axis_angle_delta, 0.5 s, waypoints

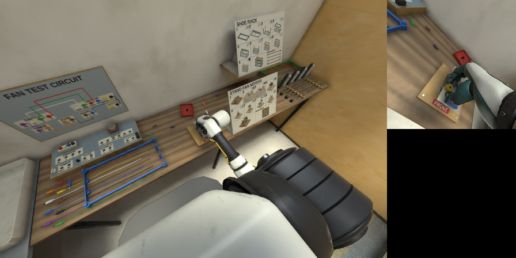R 422 -301 897, -1 -1 -100, 99 11 -1, 19, tips 14 30 124, 24 65 125, 6 64 125, -10 41 57, -22 41 52. Base. Head -29 55. Camera 53 -36 1553, 50 -28 -82, -49 -87 0

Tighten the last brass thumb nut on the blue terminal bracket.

position: 0.1 -0.2 0.0; rotation: 0.00 0.00 1.00 60.7; gripper: 2.4; thumb: 0.0 -0.3 0.0; index: 0.0 0.2 0.0; middle: 0.0 0.3 0.0; ring: 0.0 -0.1 0.6; little: 0.1 -0.3 0.3
base: 0.0 0.0 0.0
